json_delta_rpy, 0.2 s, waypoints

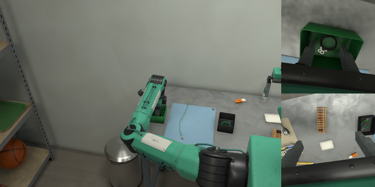R 547 3 311, 0 0 -100, 0 100 0, 110. L 644 558 30, 0 1 -100, 100 5 0, 50. Camera -522 286 1093, 76 24 -61, 26 -96 -6

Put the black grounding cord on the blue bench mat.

{"right": {"position": {"x": -0.1, "y": -0.1, "z": 0.0}, "rotation": {"roll": 0.1, "pitch": -0.1, "yaw": 0.0}}, "left": {"position": {"x": 0.0, "y": 0.2, "z": -12.2}, "rotation": {"roll": 0.1, "pitch": -0.2, "yaw": 0.0}}}
